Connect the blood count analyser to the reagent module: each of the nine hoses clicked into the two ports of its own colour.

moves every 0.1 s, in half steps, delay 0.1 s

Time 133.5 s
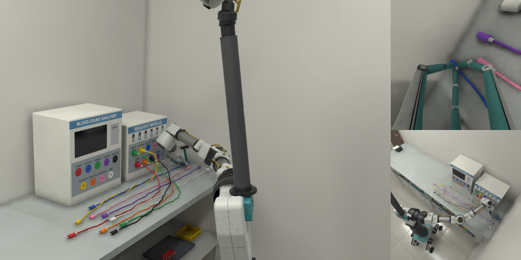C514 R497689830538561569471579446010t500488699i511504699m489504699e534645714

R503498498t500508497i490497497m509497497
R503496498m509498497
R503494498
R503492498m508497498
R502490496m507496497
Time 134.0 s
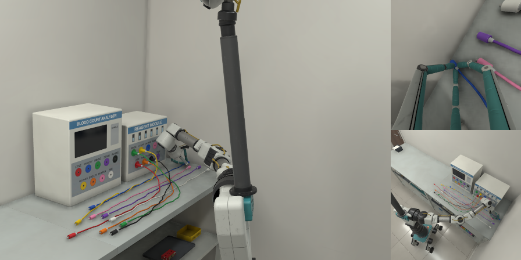C514 R497689830538561569471579446008t500490699i510505699m491505699e534645714

R501478494
R500462493i492496497m508496497
R499452488
R497450485t500503499m506497498
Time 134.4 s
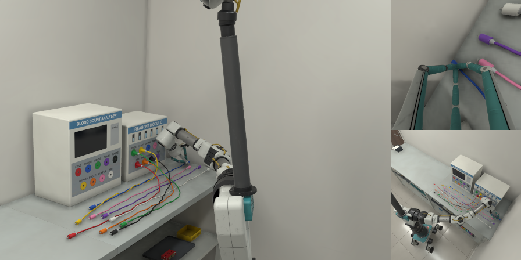C514 R497686830538561569471579446000t500494698i505503698m494503698e534644714

R497460485t500505499i493496497m507496498
Rt500498502i501500501m498501502
Rt500500502i498499501m501500502
Rt500502501m503499501
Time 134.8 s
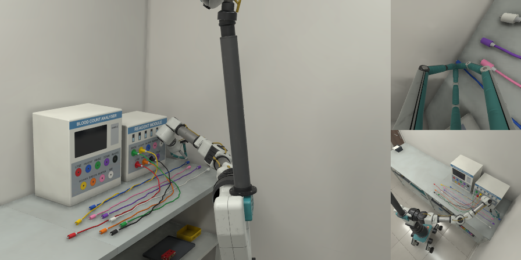C514 R496680828538561569471579446001t500493699i506503699m493503699e534643714

Rt500498500i502501500m499501500
R507500507t500495500i504502500m496503500
R517502525
R521510532500498500500m498501500
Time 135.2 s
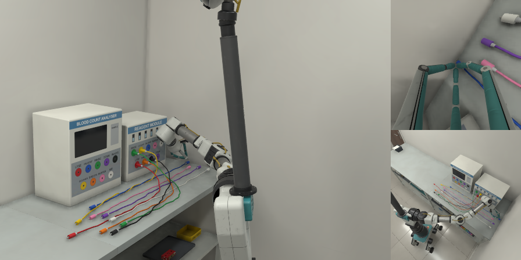C514 R497681830538561569471579446008t500489700i509505700m491506700e534643714

R520516530
R515518519e478496496
R511516509e481494496
R506512501
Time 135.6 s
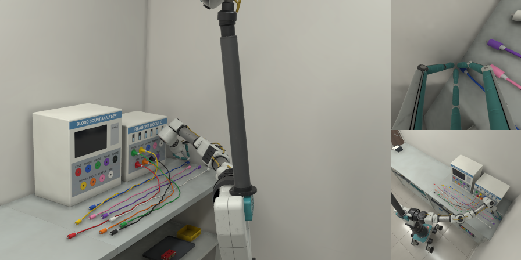C514 R499684834538561569472579446009t500489700i509505700m490505700e532642714

R505506497
hold
R502500496
R502500496
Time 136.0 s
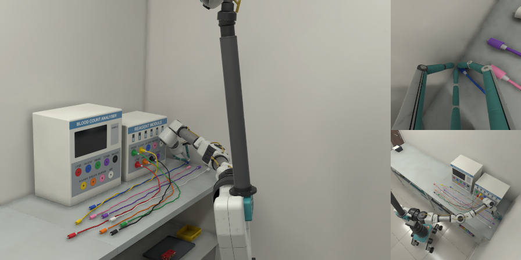C514 R500685834538561569471579446009t500489700i509505700m490505700e532642714

R502504496
R503506493
R503506493
R502504492
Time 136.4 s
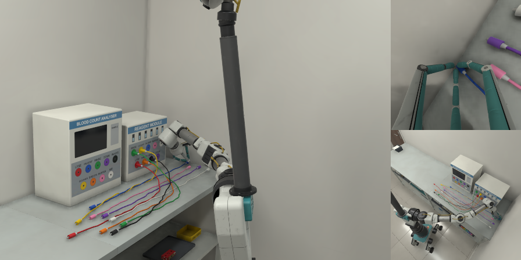C514 R499687834538561569471579446009t500489700i510504700m490505700e532642714

R501502490i500502500
R494498484499498503500m500501500
R491498479499496503500
R487498473m500502500
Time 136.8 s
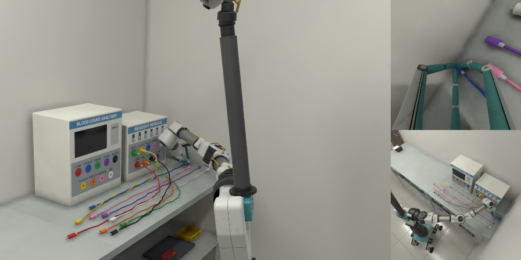C514 R499687833537561570471579446009t500489700i510504700m490504700e532643714

R483498468500494500500i500503500
R486498471m500503500
Rm501503500
Ri499503500
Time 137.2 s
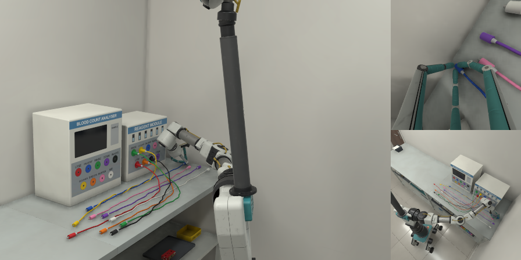C514 R496687829535561571473579445010t500489700i511505700m490505699e537643714

hold
Rm501503500
Ri498503500
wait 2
R502498496
R499494488t500496500i502505500m498505500
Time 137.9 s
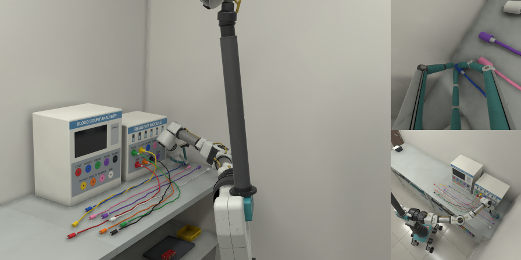C514 R496687829535562571473579445010t500489700i510506699m489505699e537643714

R492484474t500490500i508509500m492509500
R484476458t500487500i513511500m487512500
R478472445i511506500m489507500
R478474445i504500500m496500500
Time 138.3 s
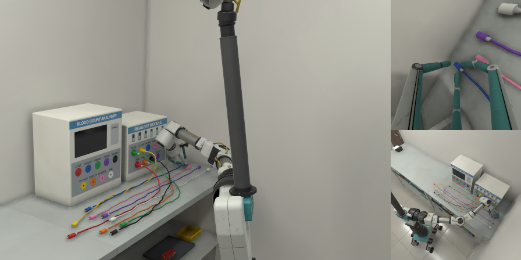C514 R493685824535562571473579445040t500475700i522516699m478517699e539643715

R483480456i500497500m500496500
R489486473
Rm501498500
hold
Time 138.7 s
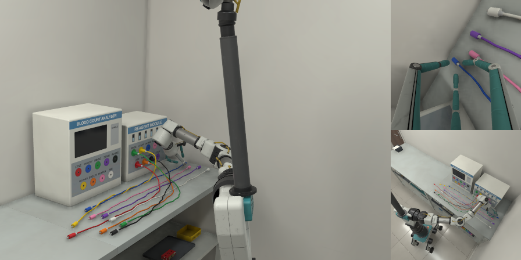C514 R491683819535562571473579445039t500475700i522513699m478513699e540642715

hold
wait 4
R512510514t500505500i496498500m504498500
R519520528t500506500i492495500m508495500
R520528530t500506500i492495500m504498500
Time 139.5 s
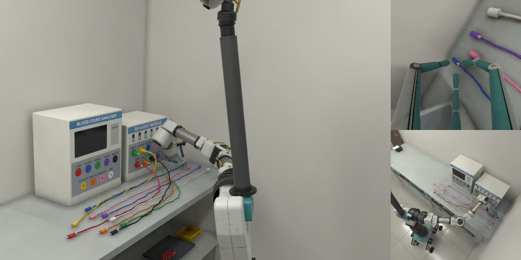C514 R491683820535562571473579445033t500478700i520512699m480511699e539643715

R512526521t500506500i496497500m504498500
R506520508t500503499i498499499m503499499
R504514502t500507498i493496498m509495498
R505508504t500501500i499500500m500499500
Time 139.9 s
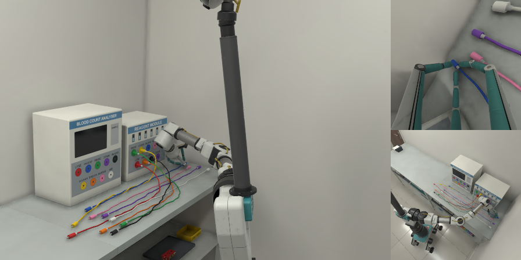C514 R493688824535562570473579445020t500484700i514508699m486508699e539643715

R505502504t500504499i496498499m503498499
R506498506t500498501i503501501m497502501
Ri503502502
Rm497502502
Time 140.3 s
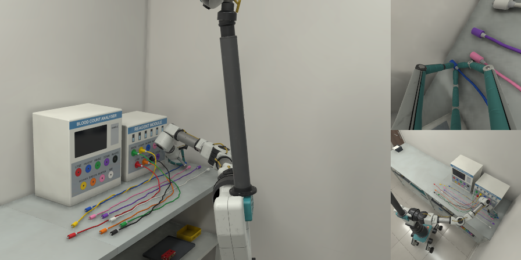C514 R494689825535562571473579445012t500487699i511506698m489506698e538644714

R502498496i503503501m498502502
Ri503503501m498503502
hold
Ri503504501
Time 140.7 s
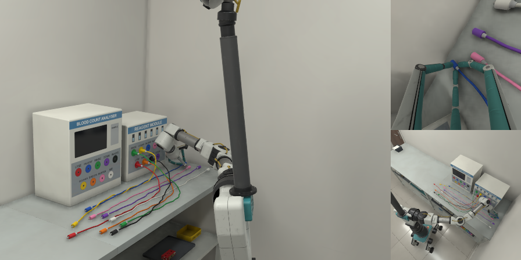C514 R494689825535562571473579445015t500485700i513506699m488506700e538644714

Rm498504501
hold
Rm497505501
R502500496t500505500i497500501m504499500
R502502496i496499501m505499500
R502504496t500505500i496499500m505499500
Rt500503499i497500499m503500499
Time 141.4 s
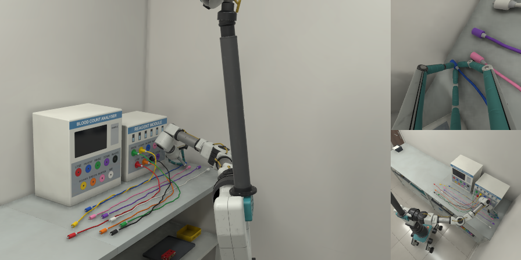C514 R494689825535562571473579445010t500488700i511504700m490504700e538644714

Rt500507497i492498497m508497497
R503500498t500508497i491497497m509497497
R503498498
R503496498
R503494498m507497497
R503490498
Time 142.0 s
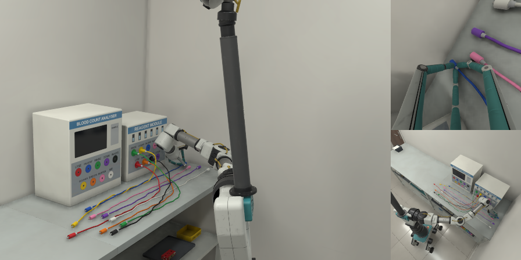C514 R494689825535562571473579445007t500489699i509504699m491504699e538644714

R502478496
R500462493
R498452489t500505498i492496497m508496497
R497450485t500506498i490495497m510495497
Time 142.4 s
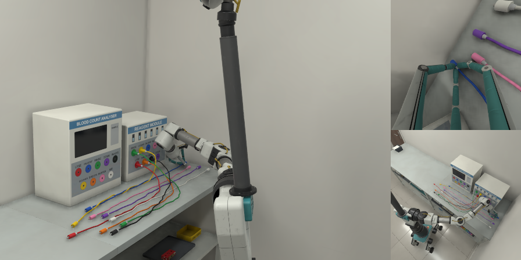C514 R494687825535562570473579445005t500492699i509505699m492504699e538643715

R497460485t500507498i489494496m511494496
Rt500508497i488493495m512493495
Rt500509497i487493494m514492494
hold
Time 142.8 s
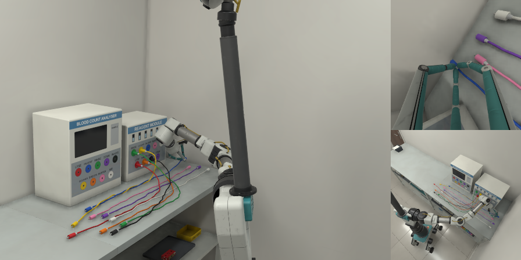C514 R493681823535562570473579445000t500495697i506503698m495503698e539642715

Rt500507498i490494496
hold
Rt500500502i499500502m501499502
Rt500501502
Rt500503501i497499501m503498501
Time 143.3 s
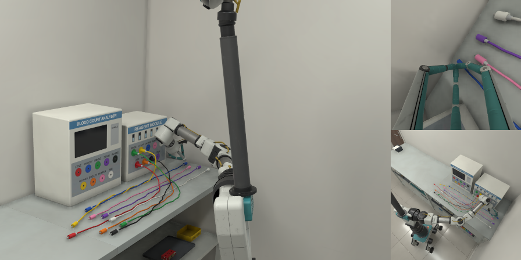C514 R493681823535562571473579445000t500494700i506503700m494503700e539642715

R501496494t500503500
R498498487500502500500t500495500i503501500m497502500
R496502479500504500500t500486499i511506499m489507499
R494506473t500481499i515509499m484509499
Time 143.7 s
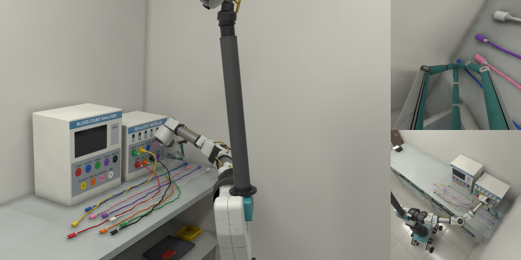C514 R493681822535562570473579445004t500491700i507504700m493504701e539642715

R492510474500504500500i512507499
R497508481500504500500
R499504488
R500500493
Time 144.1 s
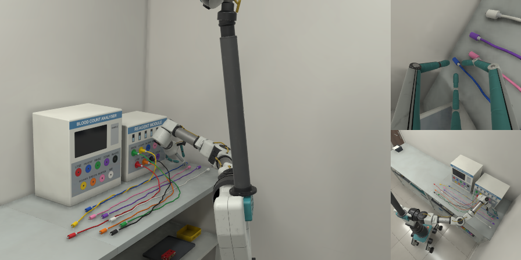C514 R491683819537562569471579446037t500475699i522512699m478513700e538643715

hold
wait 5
R512508514t500503500i497498500m504498499
R520518530501500502500t500509500i492496500m505497499
R521526532t500510500i496498500m505497500
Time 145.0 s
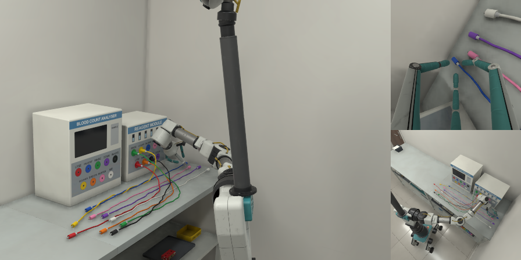C514 R492683819537562569471579445036t500475699i521512699m479512700e538643715

R514524522t500505500i496498500m504498500
R508518509t500502500i497498500m504498500
R505514504t500502499i497498499
R505508504t500507498i493496497m507496497
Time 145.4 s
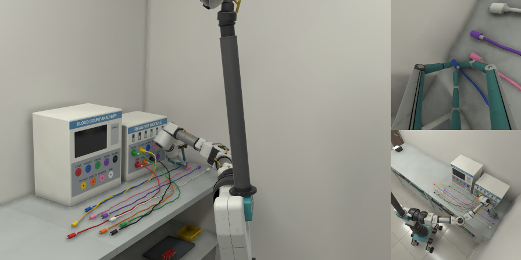C514 R494688824537562569471579446020t500484699i514509699m485509699e537643714

R505504504t500501500i499500500m501500500
R507498503t500502500i496498500m504497499
R506496501t500496501i503501502m498501502
Rt500497501i503502502m498501502
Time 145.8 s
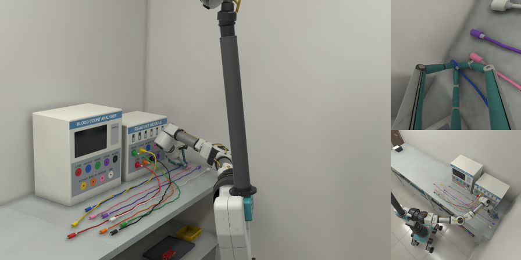C514 R495689825537562569471579446010t500488698i510506698m490506698e537644714

R502496496i504502502
Ri503502501m498502500
Ri503502501m498502500
Ri503503501
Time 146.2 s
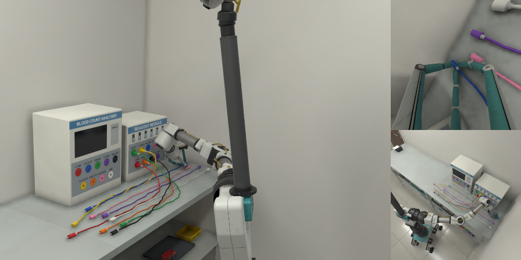C514 R495689825537562570471579446015t500485699i512506699m488506699e537644714

Rm498502501
hold
Ri502504501m498503501
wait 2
R501500497t500505500i496499500m503499501
R501502497i495499500m504499500
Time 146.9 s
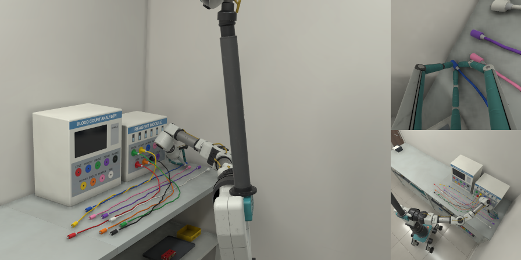C514 R495689825537562570471579446015t500486700i513506700m488506699e537644714

Rt500505500i495498500m504498500
Rt500501500i499500500m501501500
Rt500505498i494498498m506498498
R503498498t500508496i491496496m509496496
R503496498t500508497
